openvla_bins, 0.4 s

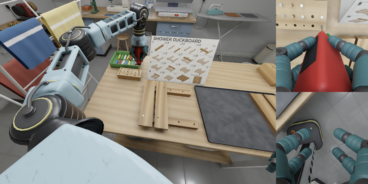R 457 253 315, 0 62 79, 66 59 -46, 35, tips 19 -26 131, 19 26 131, -19 26 131, -19 -26 131. L 6 -218 630, 1 63 78, 99 11 -10, 16, tips 21 16 129, 19 -17 130, -19 -16 129, -19 18 130. Base. Head 37 52. Camera 555, 0 -62 -78

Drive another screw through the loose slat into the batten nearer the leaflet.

128 128 128 128 128 128 80 128 128 128 128 128 128 128 128 128 128 128 128 128 133 133 128 128 128 4 128 128 128 128 128 128 128 128 128 128 128 128 128 128 128 128 128
